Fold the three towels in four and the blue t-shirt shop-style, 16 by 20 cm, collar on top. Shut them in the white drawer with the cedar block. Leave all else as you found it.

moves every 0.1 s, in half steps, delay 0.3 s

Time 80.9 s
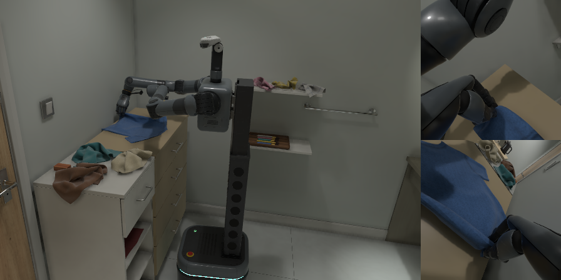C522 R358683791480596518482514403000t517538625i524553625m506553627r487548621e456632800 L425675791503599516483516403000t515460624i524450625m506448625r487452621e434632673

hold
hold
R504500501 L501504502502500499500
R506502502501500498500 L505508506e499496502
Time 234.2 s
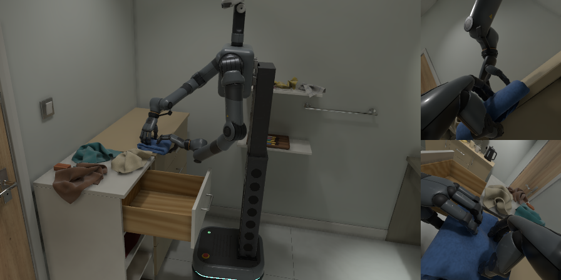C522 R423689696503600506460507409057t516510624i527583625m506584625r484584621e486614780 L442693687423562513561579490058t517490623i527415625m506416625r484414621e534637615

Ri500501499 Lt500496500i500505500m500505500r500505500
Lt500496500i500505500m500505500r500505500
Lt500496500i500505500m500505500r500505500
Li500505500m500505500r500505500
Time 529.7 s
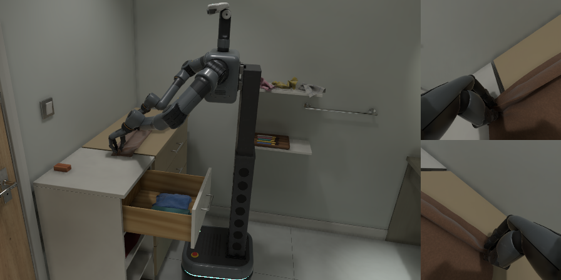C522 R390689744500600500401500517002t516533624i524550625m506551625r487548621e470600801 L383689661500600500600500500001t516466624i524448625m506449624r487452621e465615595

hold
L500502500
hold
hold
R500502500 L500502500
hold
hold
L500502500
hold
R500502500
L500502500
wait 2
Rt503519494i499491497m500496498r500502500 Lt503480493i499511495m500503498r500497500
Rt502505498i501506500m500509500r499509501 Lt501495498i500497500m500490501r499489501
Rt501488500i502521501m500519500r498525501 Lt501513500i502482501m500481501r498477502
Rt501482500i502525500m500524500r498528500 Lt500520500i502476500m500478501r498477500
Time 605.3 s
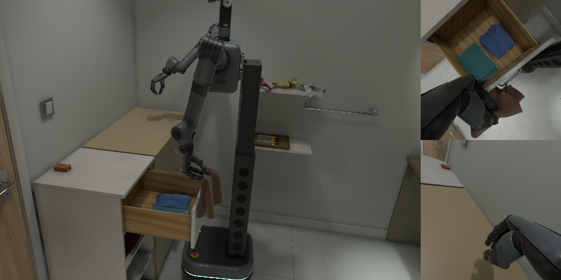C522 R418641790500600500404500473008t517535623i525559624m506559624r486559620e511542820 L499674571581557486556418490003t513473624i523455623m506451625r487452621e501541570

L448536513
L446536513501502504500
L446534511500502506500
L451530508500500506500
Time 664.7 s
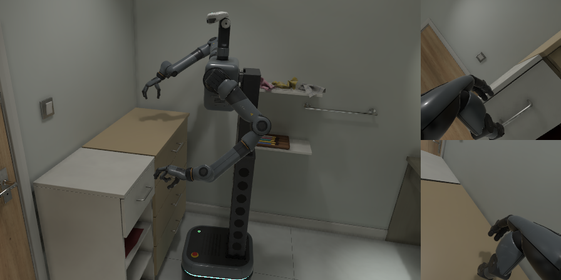C522 R408649791500600500403500474062t517507623i527586624m506586624r484586621e511563819 L453700598437577511575564487062t517493623i527414624m506414624r487460567e565631620

done
